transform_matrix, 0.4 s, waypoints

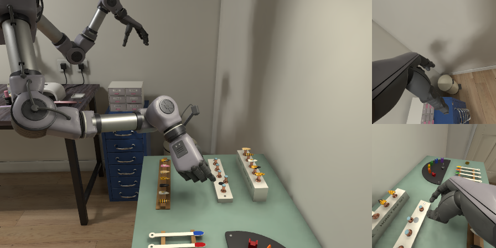R 418 -619 878, 57 -11 -81, -36 -92 -13, 10, tips 15 29 124, 22 65 126, 5 44 74, -11 40 66, -27 38 59. L 523 215 1115, 0 0 -100, -100 0 0, 96, tips 15 12 123, 26 -105 124, 5 -106 125, -16 -106 122, -40 -102 103. Base. Camera 36 -1140 1331, 46 78 -42, 87 -50 2
right matrix: 0.738 -0.358 0.573 0.418 -0.366 -0.924 -0.106 -0.619 0.567 -0.131 -0.813 0.878; gripper: 0.010; thumb: 0.015 0.029 0.124; index: 0.022 0.065 0.126; middle: 0.005 0.044 0.074; ring: -0.011 0.040 0.066; little: -0.027 0.038 0.059
left matrix: 0.000 -1.000 -0.001 0.523 -1.000 0.000 0.000 0.215 0.000 0.001 -1.000 1.115; gripper: 0.096; thumb: 0.015 0.012 0.123; index: 0.026 -0.105 0.124; middle: 0.005 -0.106 0.125; ring: -0.016 -0.106 0.122; little: -0.040 -0.102 0.103
base: 0.000 0.000 0.000

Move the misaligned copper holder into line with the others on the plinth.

right matrix: 0.522 -0.743 0.418 0.453 -0.680 -0.659 -0.321 -0.599 0.514 -0.117 -0.849 0.876; gripper: 0.011
